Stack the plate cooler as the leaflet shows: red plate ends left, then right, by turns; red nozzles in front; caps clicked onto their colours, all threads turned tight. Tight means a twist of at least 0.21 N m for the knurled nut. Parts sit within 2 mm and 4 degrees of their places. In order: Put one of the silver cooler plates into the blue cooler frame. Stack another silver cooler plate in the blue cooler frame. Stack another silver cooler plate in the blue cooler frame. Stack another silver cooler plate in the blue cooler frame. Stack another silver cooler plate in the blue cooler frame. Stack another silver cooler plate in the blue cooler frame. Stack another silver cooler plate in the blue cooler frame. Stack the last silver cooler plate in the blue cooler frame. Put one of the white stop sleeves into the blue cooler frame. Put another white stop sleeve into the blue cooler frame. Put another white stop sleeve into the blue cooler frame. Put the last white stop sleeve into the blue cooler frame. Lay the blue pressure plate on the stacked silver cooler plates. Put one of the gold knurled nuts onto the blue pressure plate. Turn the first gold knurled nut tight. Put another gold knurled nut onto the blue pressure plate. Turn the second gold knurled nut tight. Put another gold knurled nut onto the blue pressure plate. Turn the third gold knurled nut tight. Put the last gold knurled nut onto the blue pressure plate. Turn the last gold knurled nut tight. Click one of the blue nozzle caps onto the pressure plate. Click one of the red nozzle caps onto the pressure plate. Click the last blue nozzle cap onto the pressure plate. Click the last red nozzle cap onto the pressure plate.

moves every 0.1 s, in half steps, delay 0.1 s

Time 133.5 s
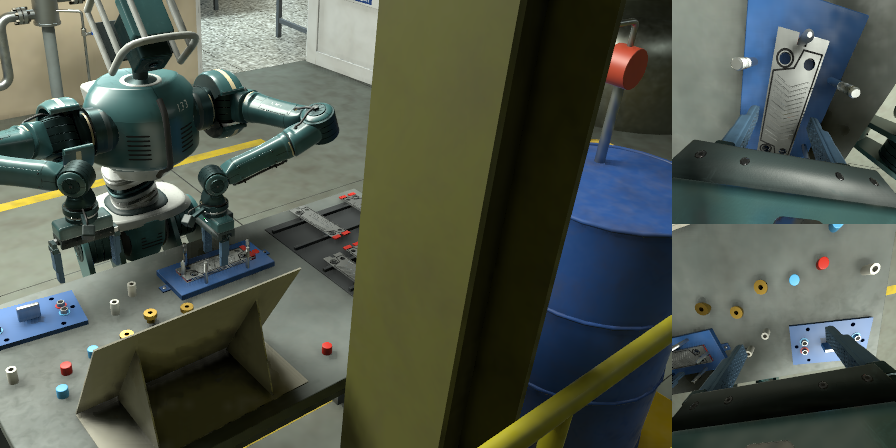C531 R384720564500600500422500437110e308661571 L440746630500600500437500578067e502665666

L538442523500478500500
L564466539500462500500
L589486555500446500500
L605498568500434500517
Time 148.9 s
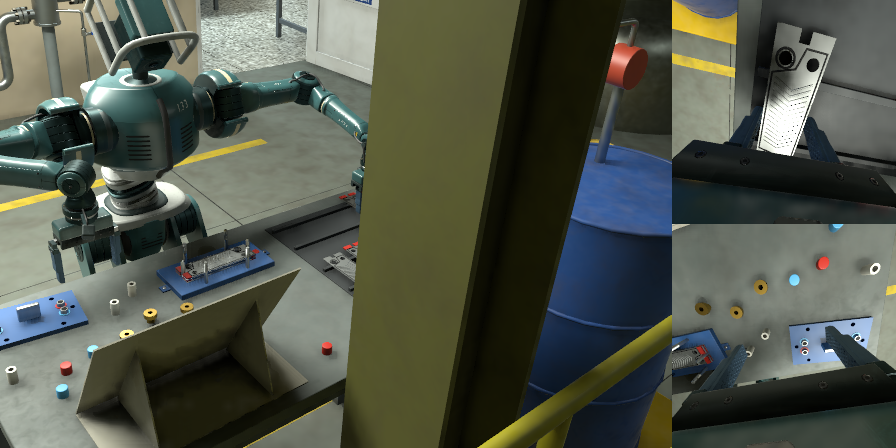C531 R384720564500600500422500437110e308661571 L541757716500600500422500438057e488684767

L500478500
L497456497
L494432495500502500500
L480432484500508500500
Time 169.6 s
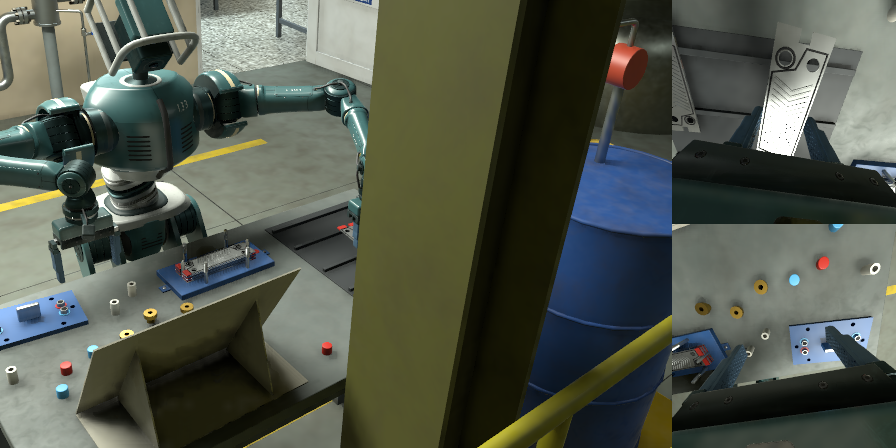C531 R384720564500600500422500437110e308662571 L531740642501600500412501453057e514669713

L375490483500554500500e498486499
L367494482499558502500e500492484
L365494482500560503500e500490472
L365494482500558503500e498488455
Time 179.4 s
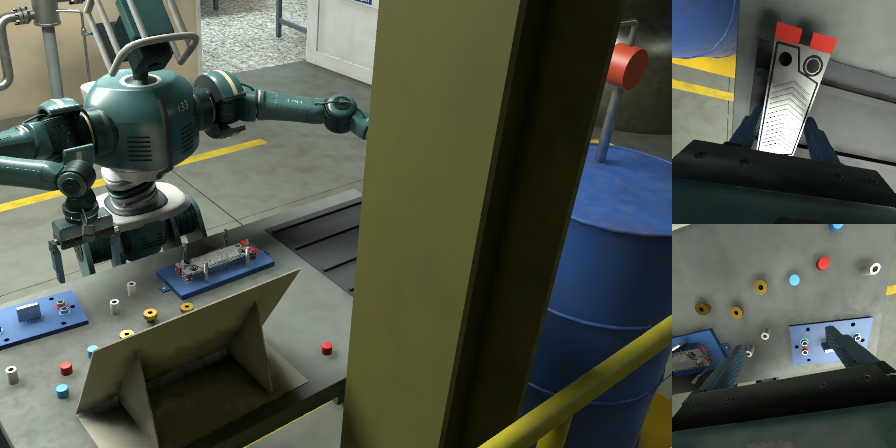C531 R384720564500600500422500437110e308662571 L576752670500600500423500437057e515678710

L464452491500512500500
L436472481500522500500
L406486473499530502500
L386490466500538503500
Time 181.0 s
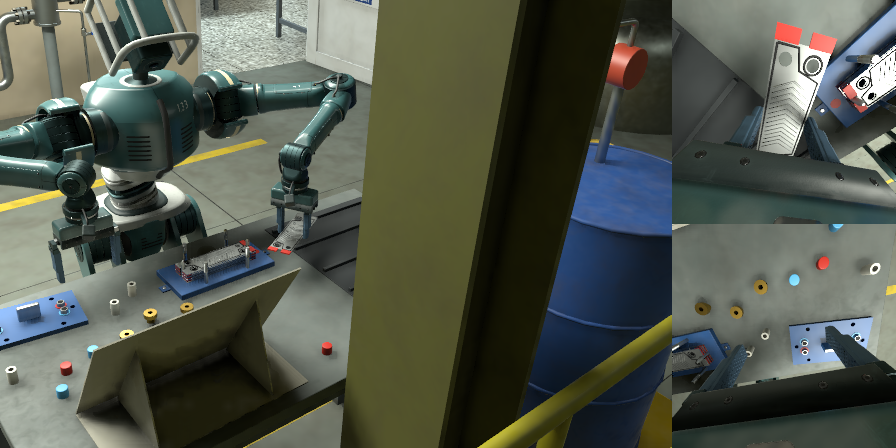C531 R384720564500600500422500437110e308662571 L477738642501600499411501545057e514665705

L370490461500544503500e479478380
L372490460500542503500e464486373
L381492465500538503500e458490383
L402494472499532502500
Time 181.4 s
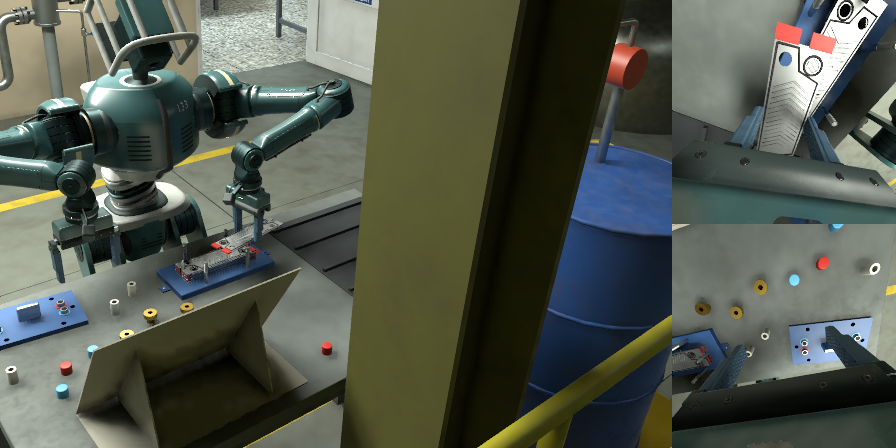C531 R384720564500600500422500437110e308661571 L449736634500600500429500571057e507661678

L434502480499522502500
L463512488500512500500
L484516495
L494514498500502500500
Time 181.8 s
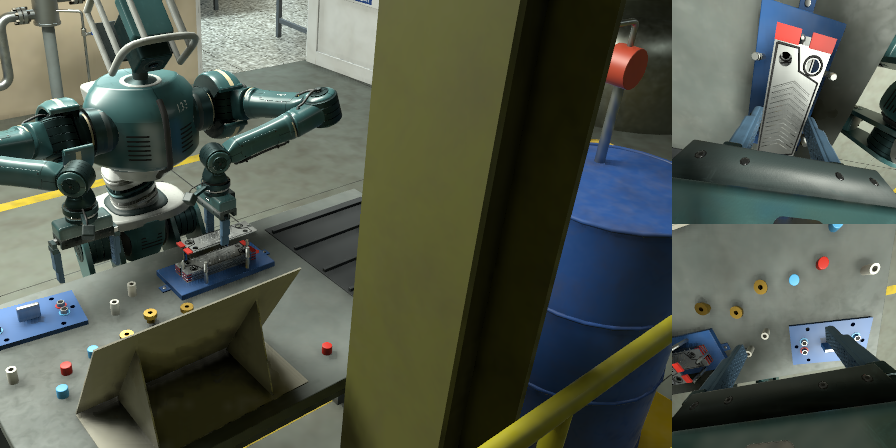C531 R384720564500600500422500437110e308661571 L439738631500600500437500578057e502662668

L500510500
hold
hold
hold
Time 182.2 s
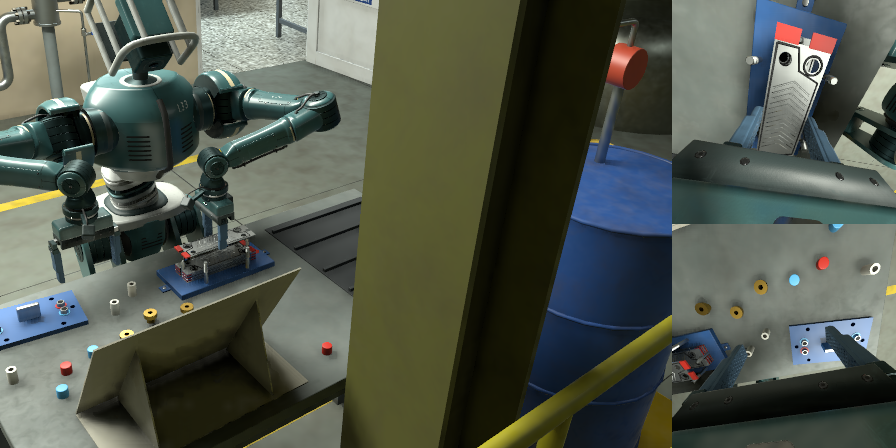C531 R384720564500600500422500437110e308662571 L439739631500600500438500578057e502663667

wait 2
L500504497
L500510497
L500518497
L500522497500498500500
L501522498
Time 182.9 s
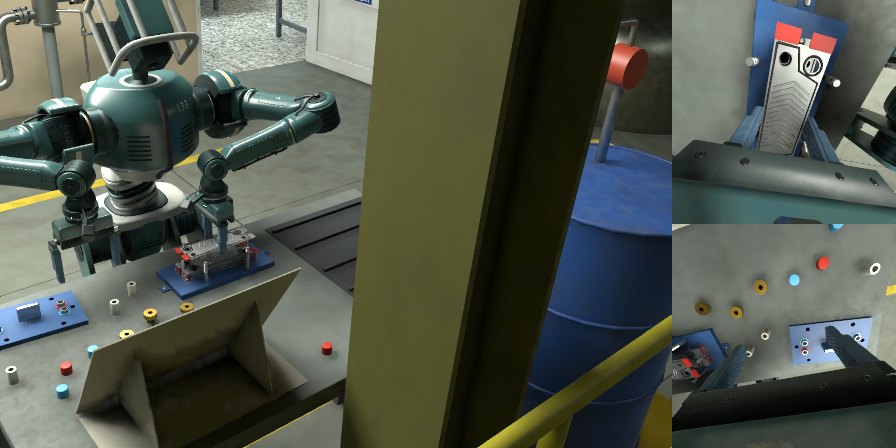C531 R384720564500600500422500437110e308662571 L439742630500600500438500578057e502665666

L501518498
L500520500
L499524502
L500520500
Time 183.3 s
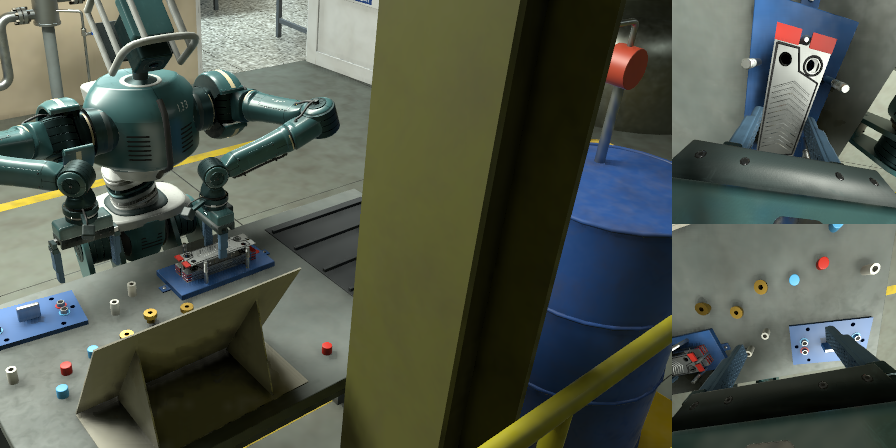C531 R384720564500600500422500437110e308662571 L439747630500600500437500578057e501668665

L500512500
hold
hold
L500500500
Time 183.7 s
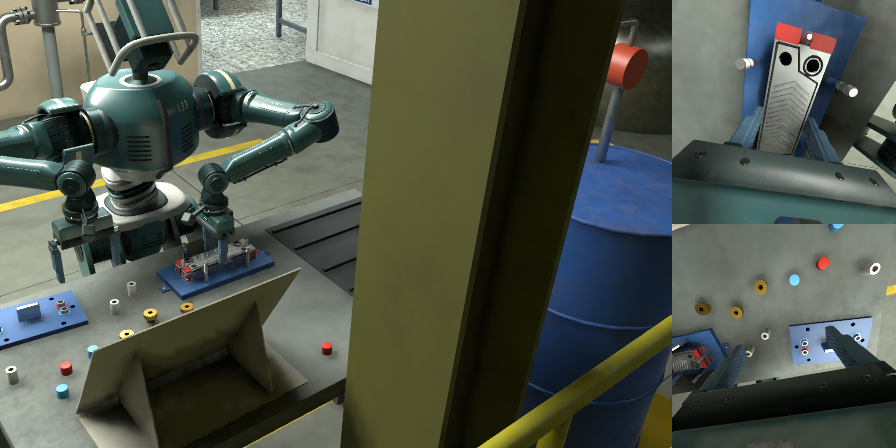C531 R384720564500600500422500437110e308662571 L440749630500600500437500578057e501669665

hold
R500502503500500500460 L500500500500500500510
R502510510500500500460
R505524519500500500460 L500498500
R510548539 L500484500
R515566554 L502468501
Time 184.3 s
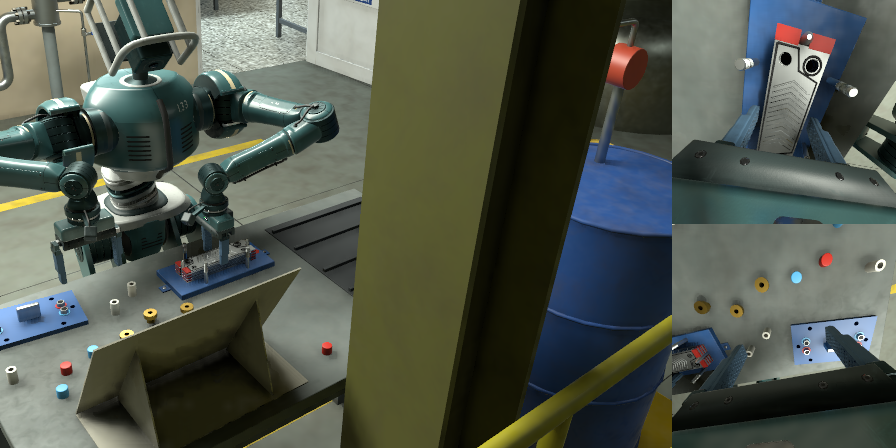C531 R385724568500600500422500437108e310662570 L439748630500600500437500578067e502668665

R517570558499502502460 L511456506
R514566553500502500460e532516480 L525450510
R509550536500500500463e525518485 L549456522
R505534519 L573466537502500501500
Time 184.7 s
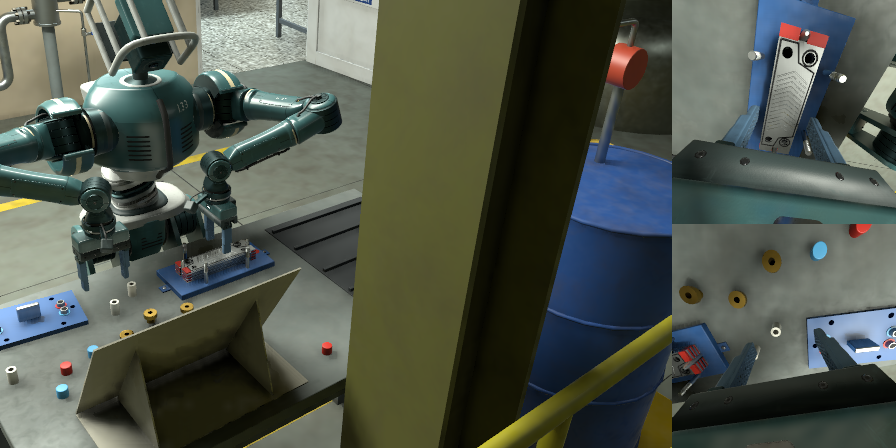C531 R388740580499600500422499438067e317665566 L445738633500600499437500578067e505662674

R504520508 L597468548e544484623
R502510504 L611466554e536488640
R500506500 L617464556e523498645
L618462558
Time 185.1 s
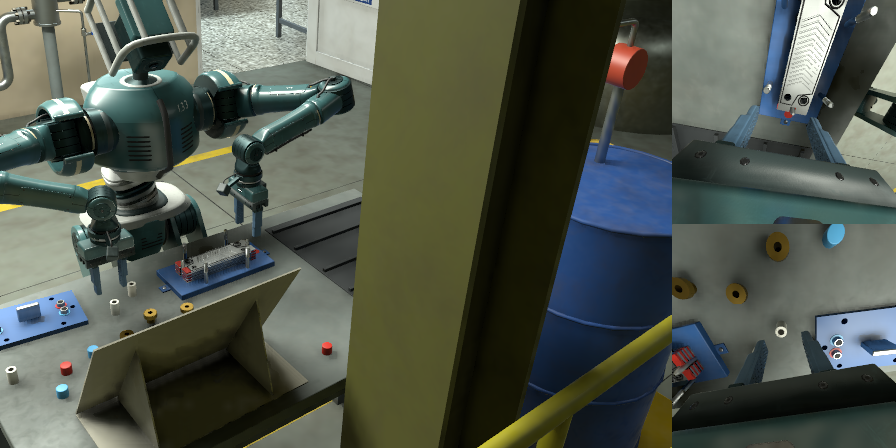C531 R388743582499600500422499438048e318666565 L465731642499600499437500578067e513660703

L618464558
L613466554
L599468547
L578476538
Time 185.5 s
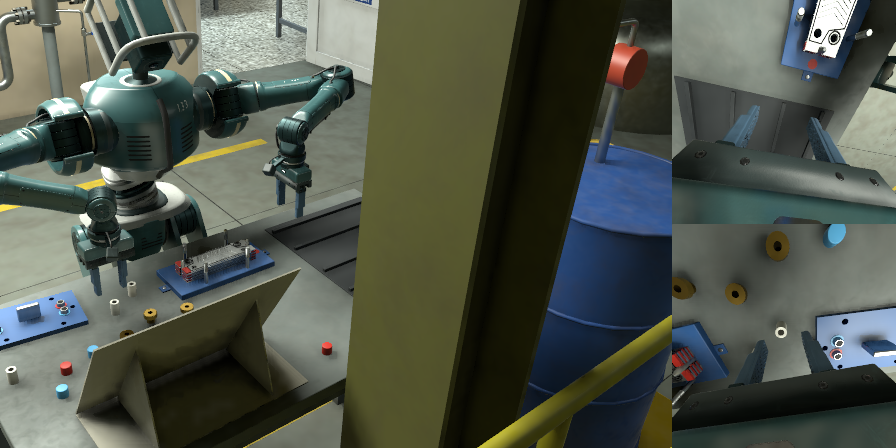C531 R388743581499600500422499437048e318666565 L492722656499600499437500578067e511665729

L552484525
L528492513
L512498504
hold
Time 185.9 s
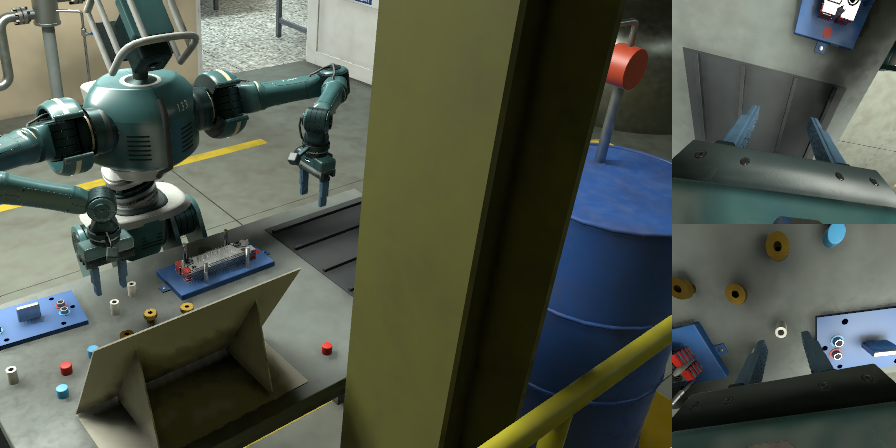C531 R388743581499600500422499438048e318666565 L500720659500600500437500578067e510667734

hold
hold
R502506501501500498488
R500512503
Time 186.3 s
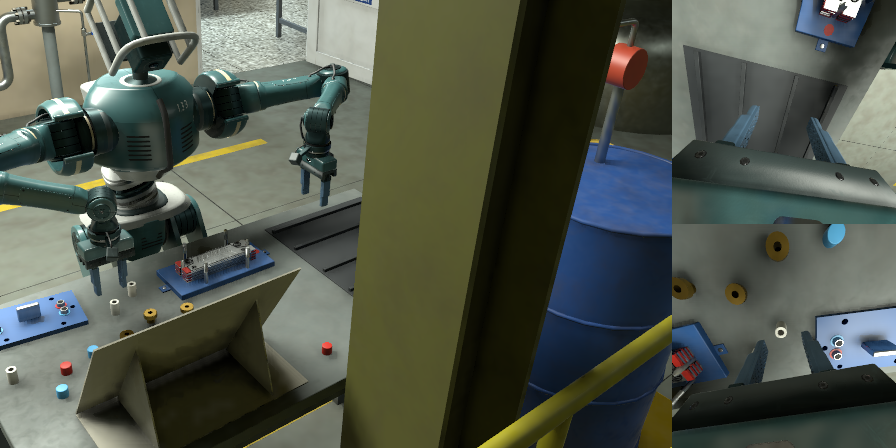C531 R389744581500600500422500437039e318666565 L500720659500600500437500578067e510666734

R502520504
R503528505
R503528505498498499500
R500526503
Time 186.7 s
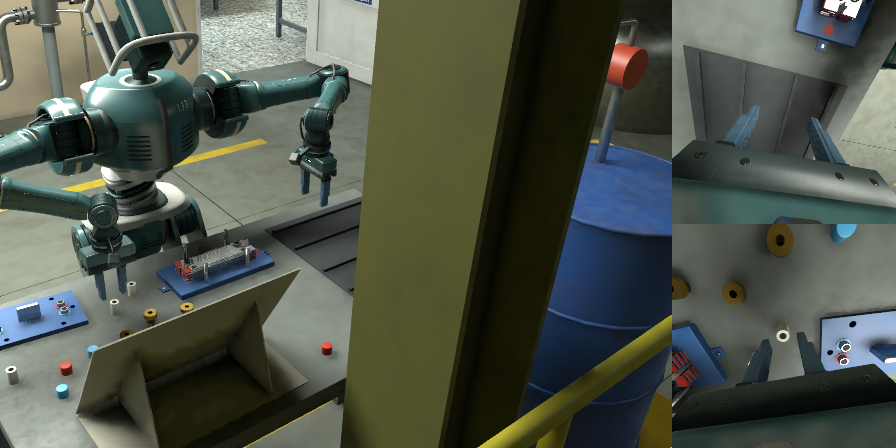C531 R389749582500600500422500437036e320668564 L500720659500600500437500578067e510666734

R500530500e503524497
R500534500
R500530500
R500520500
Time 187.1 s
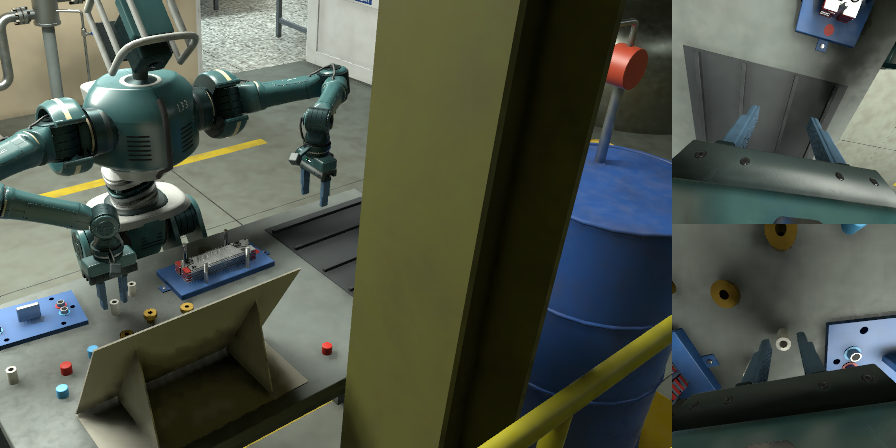C531 R389756583500600500423500437036e321672563 L500720659500600500437500578067e510666734

R500510500
R500504500
hold
hold
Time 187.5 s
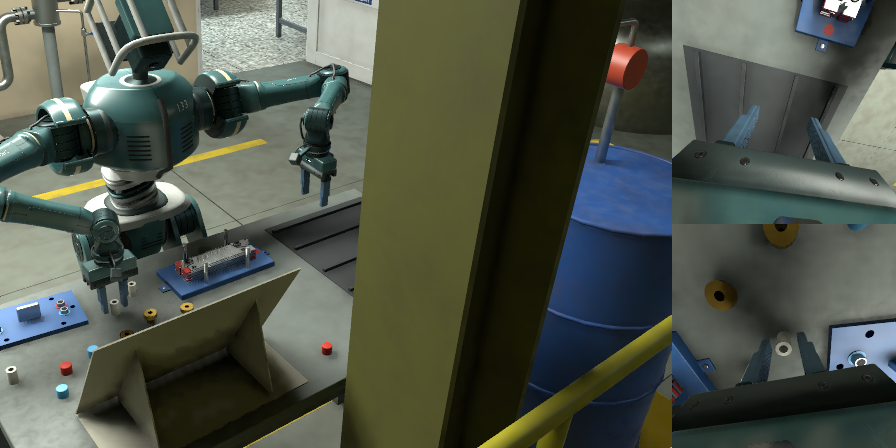C531 R389757583501600500423500437036e322673563 L500720659500600500437500578067e510666734

hold
R500500500500500500479
hold
hold
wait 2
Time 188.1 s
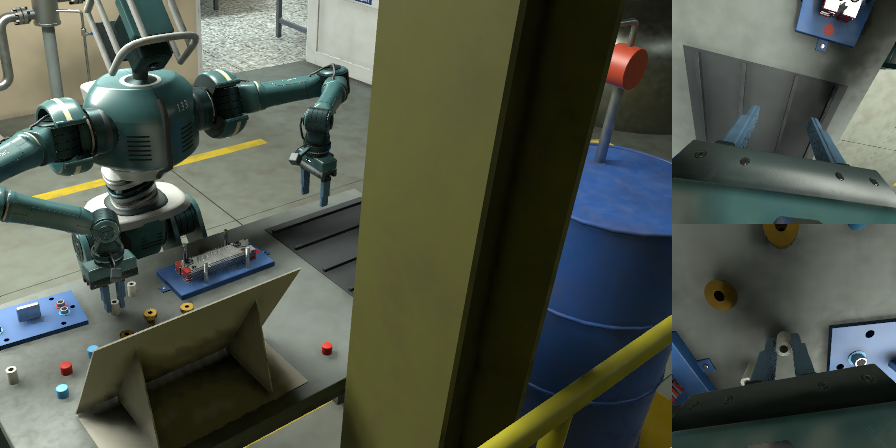C531 R389757583501600500423500437019e322673563 L500720659500600500437500578067e510666734

hold
R500492500
R500476500
R503456503
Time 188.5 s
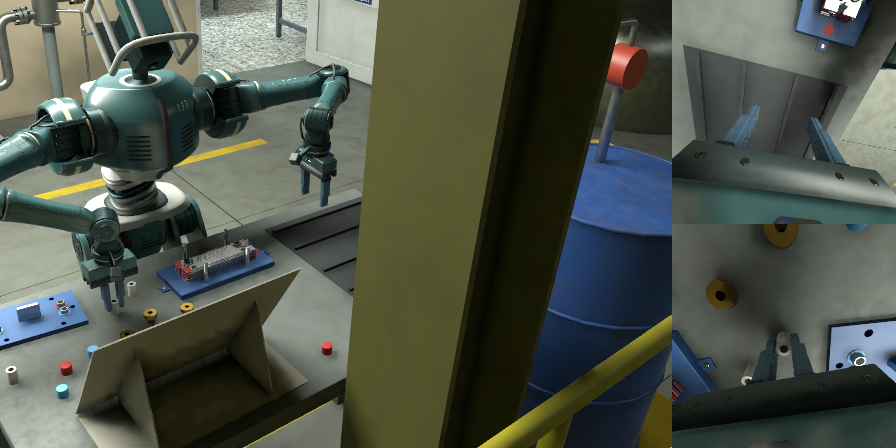C531 R389755583501600500423500437019e321672563 L500720659500600500437500578067e510666734

R511438506
R526440516
R550454528
R574464542e599468477
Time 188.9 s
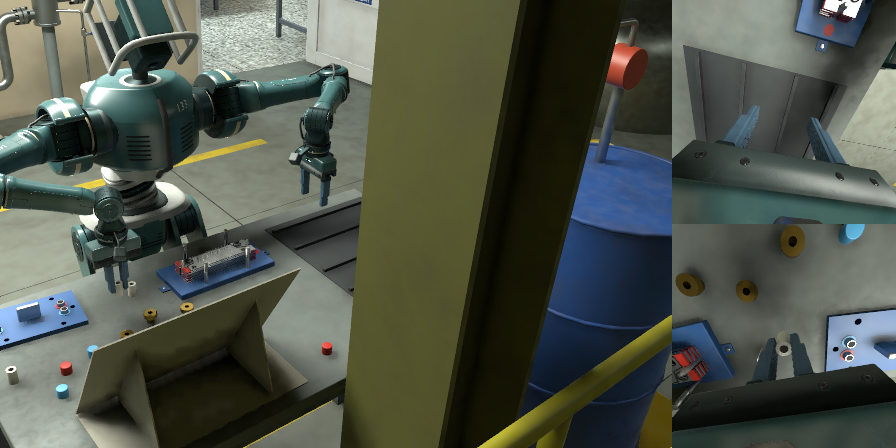C531 R397742587500600500422500437019e326667562 L500720659500600500437500578067e510666734

R598466554e632466481
R612464563e646468492 L500500500
R613466567e640472506
R609466563501502498500e631478519
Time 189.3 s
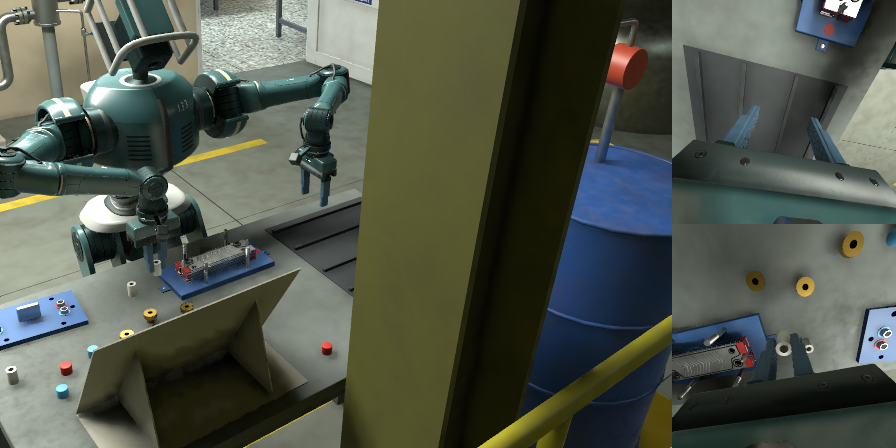C531 R421734601500600500422499437019e357660560 L500720659500600500437500578067e510666734

R600470558e615486527
R580478547e588488528
R556490533 L500500500
R533500517
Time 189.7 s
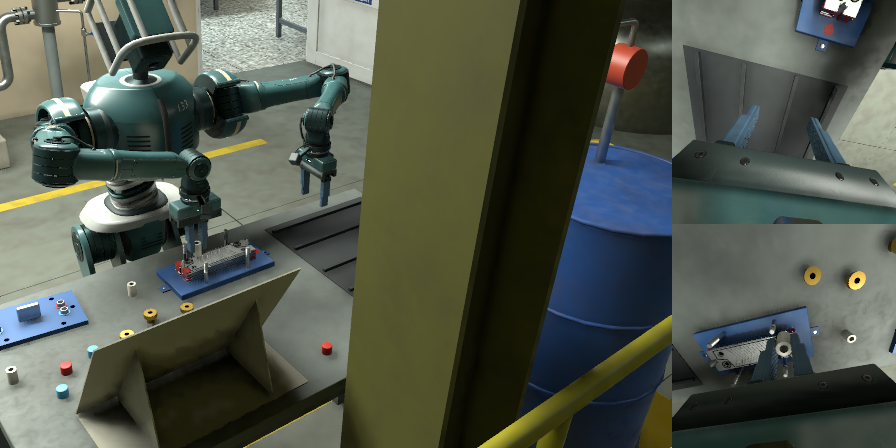C531 R436731610500600500422500438019e377657566 L500720659500600500437500578067e510667734

R513510506
R503512500
hold
R498502499
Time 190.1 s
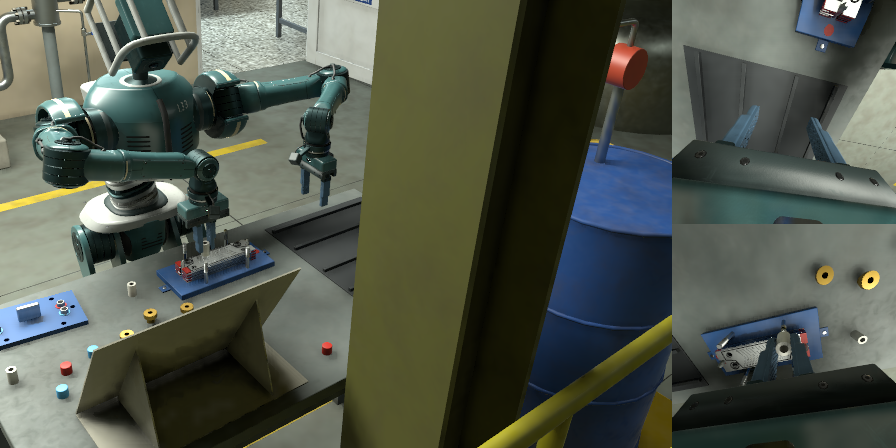C531 R437732611500600500422500438019e379658566 L500720659500600500437500578067e510666734

hold
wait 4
R500506503
R499512504
R499520504500498503500
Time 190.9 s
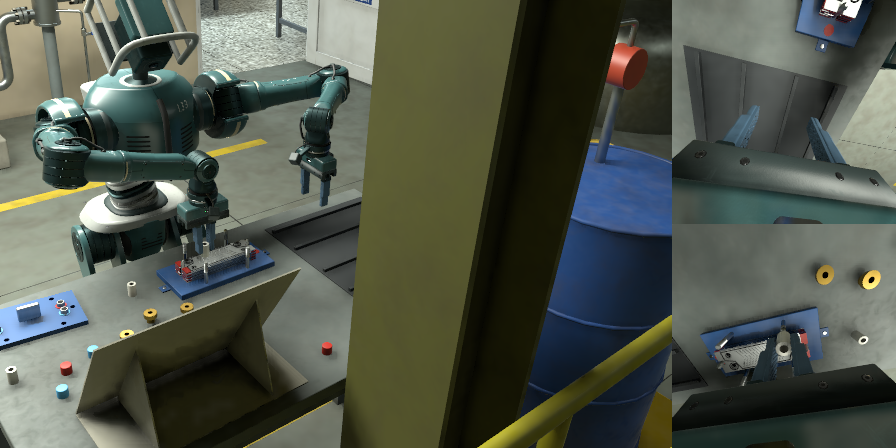C531 R437734611500600500422500437019e379659566 L500720659500600500437500578067e510666734

R501526506
R501524506
R499522504
R499524502
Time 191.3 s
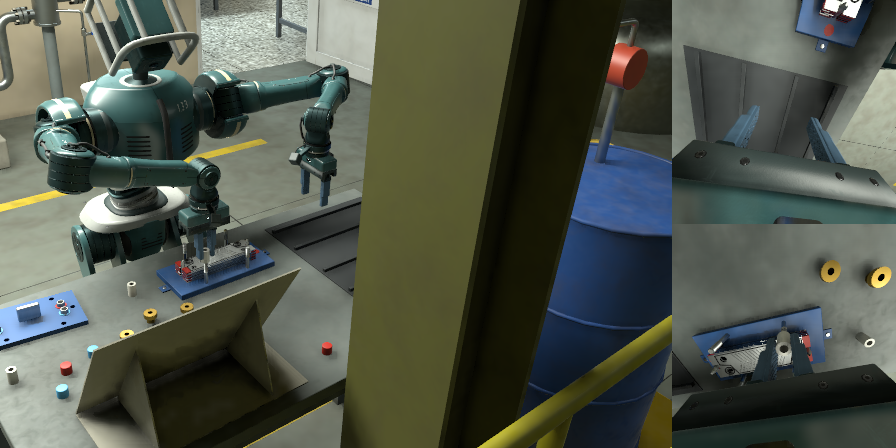C531 R437739612499600500422499437019e381662567 L500720659500600500437500578067e510666734

R498532499
R500540500
R500546500
R500544500
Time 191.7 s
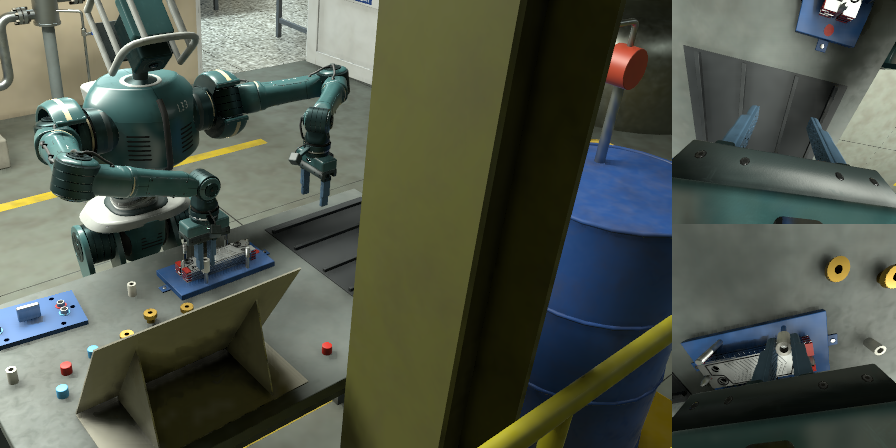C531 R437747612499600500423499437019e382666566 L500720659500600500437500578067e510666734

R500540500
R500528500
R500514500
hold
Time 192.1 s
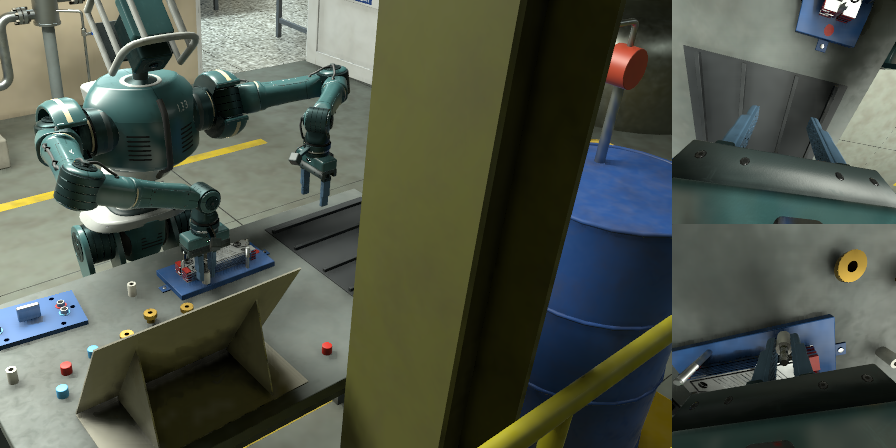C531 R437753612499600500423499437019e384670566 L500720659500600500437500578067e510666734

hold
R500500500500500500511
hold
hold
hold
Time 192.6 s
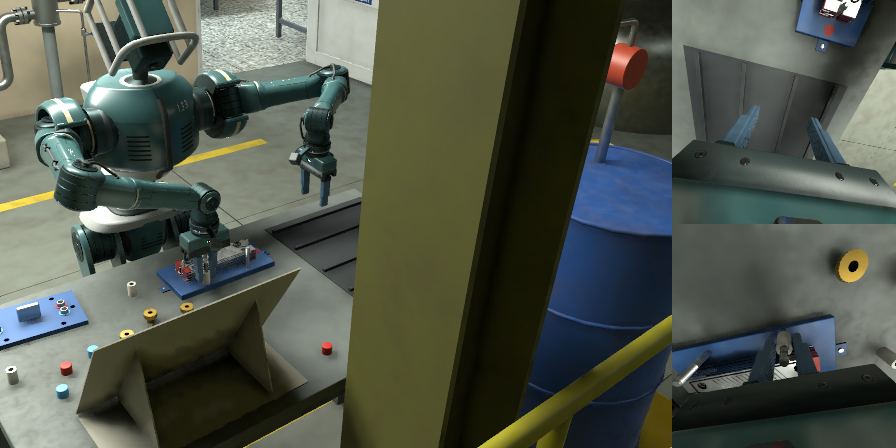C531 R437754612499600500423499437030e384670566 L500720659500600500437500578067e510666734

R500492500
R500478500
R500452500
R497426500e484450500
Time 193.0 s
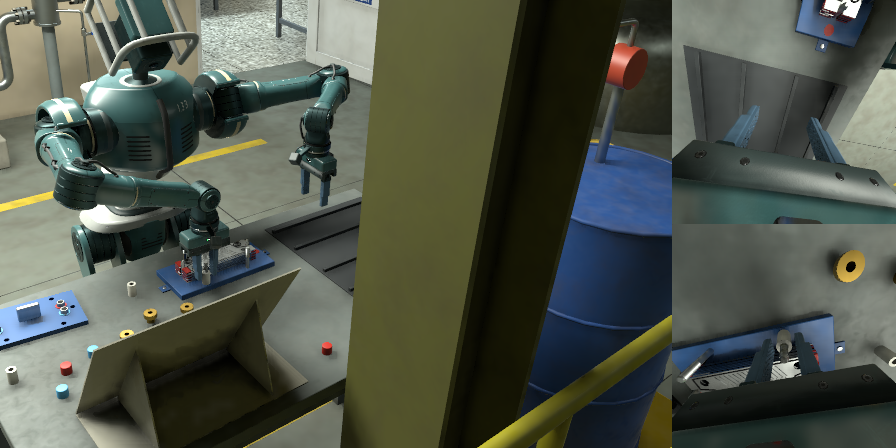C531 R437748612499600500422499437030e382667566 L500720659500600500437500578067e510666734

R484422497502500501500e473452496 Le498492499
R462440492505500504500e455470486
R435470485509500508500e434488477
R404500478512500510500e410506471
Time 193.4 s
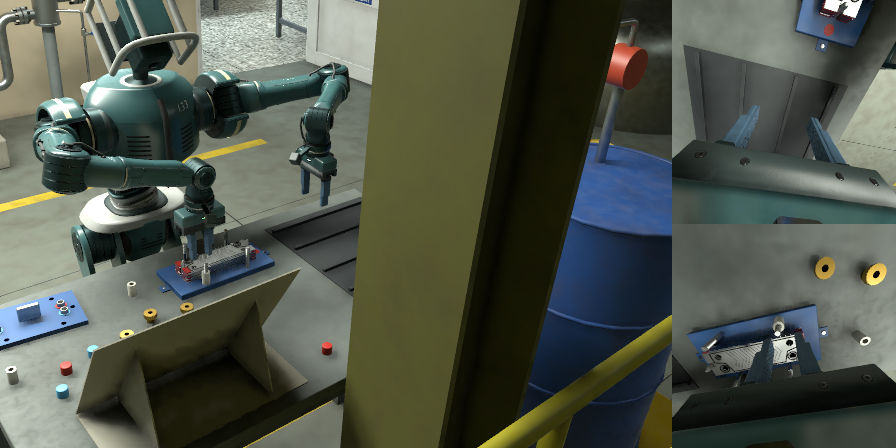C531 R429735611497600504422500437030e373660564 L500720659500600500437500578067e510665734

R385518473515500513518e392520471
R375524473517500514500e377524477
R384522475517500514500e382522489
R403520480514500511500
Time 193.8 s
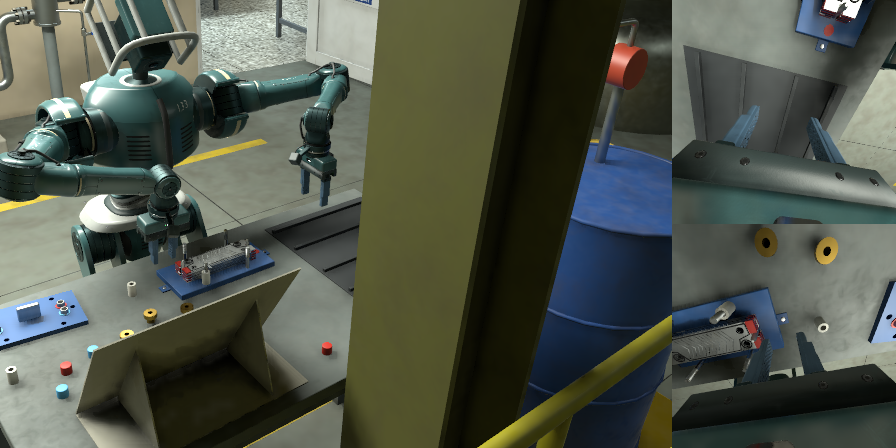C531 R406739605489598514422500437044e347664559 L500720659500600500437500578067e510665734

R433518487509500508500
R465520492503500505500
R485518496502500504500
R497512497
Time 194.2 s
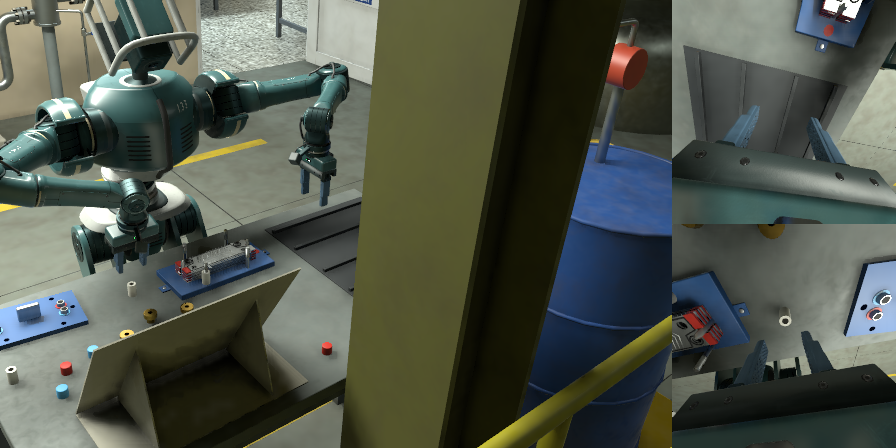C531 R394743603484597520422500437048e338668559 L500720659500600500437500578067e510665734

hold
R500502500
hold
hold
hold
